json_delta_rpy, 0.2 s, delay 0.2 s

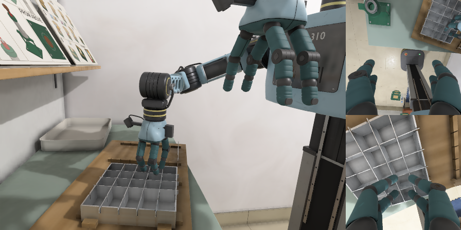R 472 -89 85, 0 -1 -100, -59 -81 1, 20, tips 19 -18 131, 19 18 131, -19 18 131, -19 -18 131. L 359 170 329, 0 0 -100, 0 -100 0, 112, tips 19 66 131, 19 -66 131, -19 -66 131, -19 66 131. Base. Camera 567 438 354, -26 -94 -22, -97 25 5

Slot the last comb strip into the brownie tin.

{"right": {"position": {"x": -23.0, "y": -34.4, "z": 0.1}, "rotation": {"roll": 0.0, "pitch": 0.1, "yaw": -12.0}}, "left": {"position": {"x": -0.1, "y": -0.3, "z": 0.1}}}
